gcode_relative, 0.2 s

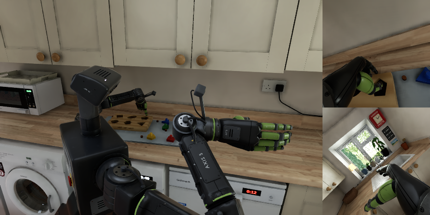R 403 -376 420, 99 1 -14, 3 -99 14, 96, tips 15 -12 123, 21 106 124, 4 106 125, -13 107 122, -28 104 102. L 538 611 87, 23 -1 -97, -38 -92 -8, 15, tips 15 -26 124, 15 -68 125, 6 -44 74, -10 -40 66, -22 -39 59. Base. Camera -110 -678 665, 48 80 -35, 86 -52 0

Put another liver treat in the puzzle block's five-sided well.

T2 G91 G1 X11.3 Y-5.7 Z-0.7 A-0.3 B1.9 C-8.2 S15.3
